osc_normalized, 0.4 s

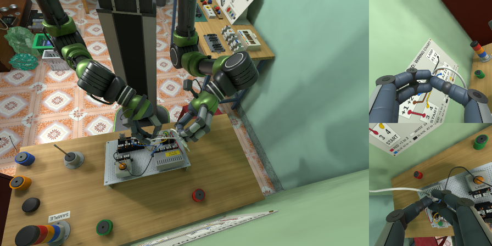R 486 101 275, 46 33 -83, -2 -93 -38, 0, tips 0 -6 143, 12 10 147, -12 1 143. L 561 179 425, 82 -57 -10, -41 -45 -79, 0, tips 0 8 130, 12 -8 131, -12 -4 129. Base. Camera 733 119 801, -49 16 -86, 9 99 13

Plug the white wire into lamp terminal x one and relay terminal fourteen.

[0.009, -0.326, 0.298, 0.326, 0.318, -0.037, 1.00, 0.000, -0.008, 0.006, 0.000, -0.008, -0.005, 0.000, 0.000, 0.000, 0.036, -0.328, -0.304, -0.195, 0.350, -0.009, 0.99, 0.000, 0.000, 0.000, 0.000, 0.000, 0.000, 0.000, 0.000, 0.000, 0.000, 0.000, 0.000]
